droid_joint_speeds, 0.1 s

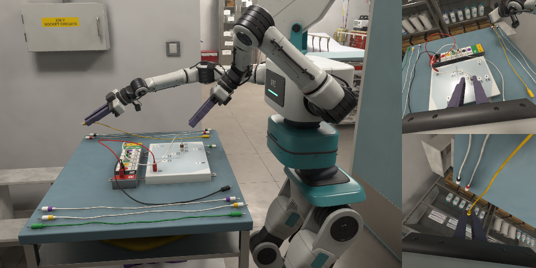R joints 90 32 -100 51 -120 30 22, 831 -329 97, 85 -4 -52, -15 94 -31, 13. L joints 133 -2 -107 116 -99 69 -68, 416 -72 147, 66 -9 -75, -15 -99 -1, 23. Torso joints 332. Base. Camera 530 1158 523, -11 -94 -32, -99 12 -2

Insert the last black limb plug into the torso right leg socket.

[0.47, 0.16, -0.24, 0.50, 0.25, 0.38, -1.51, 1.00, 0.05, 0.63, 0.24, -0.12, 1.16, 0.53, -1.27, 0.82, -0.001, 0.000, 0.000, 0.00]
